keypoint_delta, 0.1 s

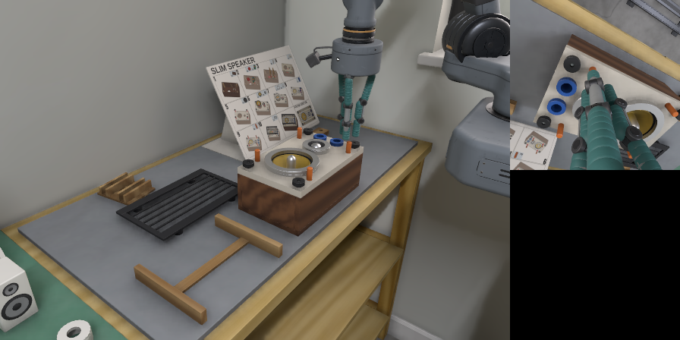R 211 352 858, 1 100 1, 52 1 -85, 18. Base. Camera 524, 0 47 89, 100 0 0

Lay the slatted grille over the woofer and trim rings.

R468484490495500494509500506
